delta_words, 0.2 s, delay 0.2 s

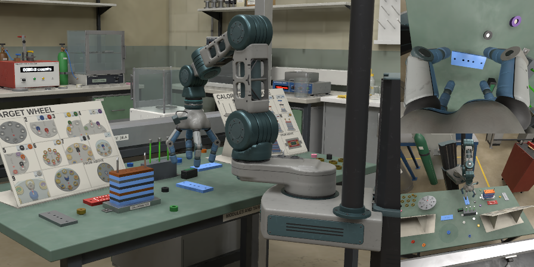R -20 378 1796, 0 100 -1, -21 1 98, 100, tips 0 -59 158, 59 0 158, 0 60 158, -59 0 158. Base. Camera 1342, 0 16 99, 100 -1 0

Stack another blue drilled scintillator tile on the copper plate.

R right 12 down 27 away 12 tipaway 1 cw 10 open 1t500500500i500500500m500500500r501500500 B500500500
